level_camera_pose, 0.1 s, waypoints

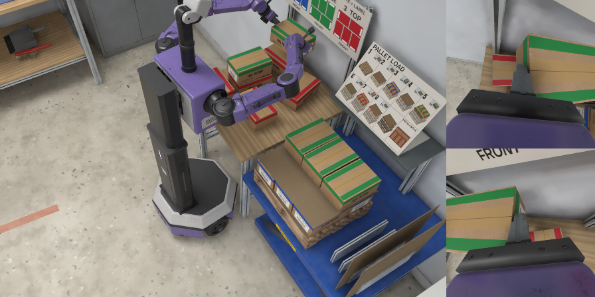R 422 1418 1732, 48 60 64, 73 14 -67, 0. L 283 1418 1915, 63 77 15, 46 -21 -86, 0. Base. Camera 1705, -1 80 60, 100 2 0
R605854683548560564573514433000 L571854729563577515546479414000 B500500500

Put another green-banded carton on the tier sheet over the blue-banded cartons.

R610854666545560567575515436000 L578854711565575511542476412000 B500500499
